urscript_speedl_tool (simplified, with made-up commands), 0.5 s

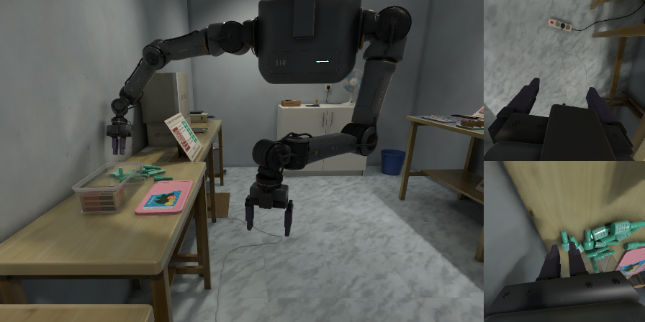R -567 316 1203, 0 93 -37, 100 0 -1, 20. L 67 394 665, 0 100 0, -95 0 31, 94. Base. Camera 408, 0 29 96, 100 1 0

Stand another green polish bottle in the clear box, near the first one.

right: speedl(in_tool([0.011, -0.002, 0.075, 0.00, 0.05, -0.02]), a=5)
right: rq_move(201)
left: speedl(in_tool([0.000, 0.000, 0.000, 0.00, 0.00, 0.00]), a=5)
left: rq_move(0)
set_base([0.000, 0.000, 0.000])
